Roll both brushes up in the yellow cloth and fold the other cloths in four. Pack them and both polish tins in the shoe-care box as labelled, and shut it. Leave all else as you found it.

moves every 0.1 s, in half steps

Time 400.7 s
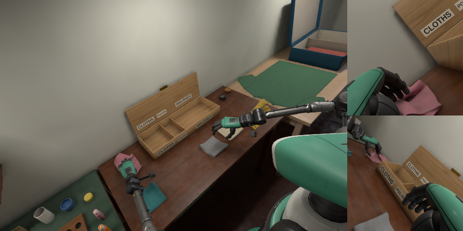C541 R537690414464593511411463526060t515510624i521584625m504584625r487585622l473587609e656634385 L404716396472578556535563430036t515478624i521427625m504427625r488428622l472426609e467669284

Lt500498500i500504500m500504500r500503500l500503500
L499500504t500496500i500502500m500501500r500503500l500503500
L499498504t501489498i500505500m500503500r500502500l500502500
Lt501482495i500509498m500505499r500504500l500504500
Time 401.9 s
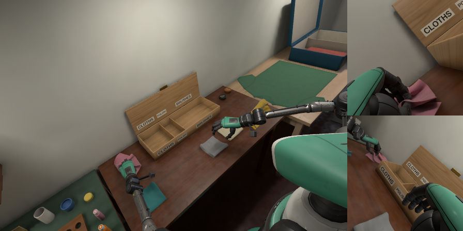C541 R537690414464593511411463526060t515510624i521584625m504584625r487585622l473587609e656634385 L403716397472578556535563430001t516456620i521442623m504438623r488439622l473437609e467669285

L503502495t501493498i499504499m500504500l500502500
L504502493i499505499m500503500r500503500
L503500495t501493497i499506498m500503499l500503500
L501502494t501492497i500507498r500503500
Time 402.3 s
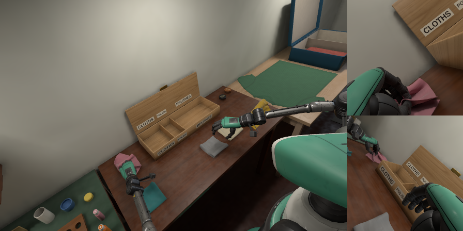C541 R537690414464593511411463526060t515510624i521584625m504584625r487585622l473587609e656634385 L404716395472578556535563430000t516455620i520442624m504442623r488442622l473440609e467670283

Lm500502500l500502500
Li500507498
Lt501492497i500508498m500502500r500501500l500501500
L502498498i500509498r500501500l500502500
Lt501491497m500502500r500502500
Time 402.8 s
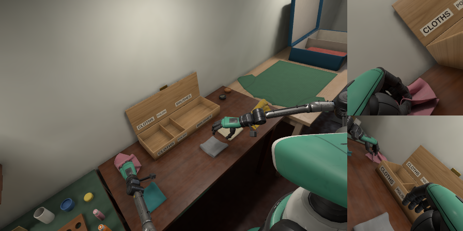C541 R537690414464593511411463526060t515510624i521584625m504584625r487585622l473587609e656634385 L404716395472578556535563430000t516454620i521442624m504444623r488444622l473442609e467670283

L500500498i499509497l500502500
Lt501490496i499510496m500502499r500502500
Lt501490496m500503499l500502500
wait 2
R500496500 L500482500r500501500
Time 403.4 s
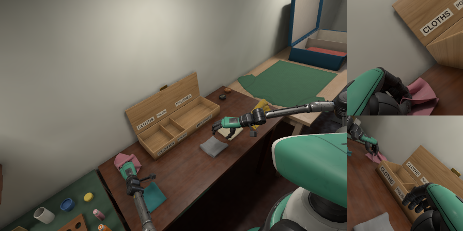C541 R537690414464593511411463526060t515510624i521584625m504584625r487585622l473587609e656634385 L404717395472578556535563430000t516453621i521442625m504445624r488446622l472445609e467670282

R500492500i500499500m500499500r500499500l500499500 L500462500
R500490500 L502444498498500500500i499511496
R500490498t500501500 L502436498
R500488500 L502424498498500500500
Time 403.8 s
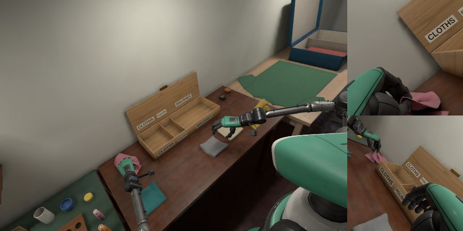C541 R537689414464593511411463526059t515510624i521584625m504584625r487584622l473586609e656634385 L404707395472578555535562430000t516453621i521442625m504445624r488447622l472445609e463665278

R500488500i500499500l500499500 L502418500498500498500t501490495
R498488500m500499500 L502416498497500497500
R498488500t500501500r500499500 L502414498
R498486500 L502416498496500499500e481418492
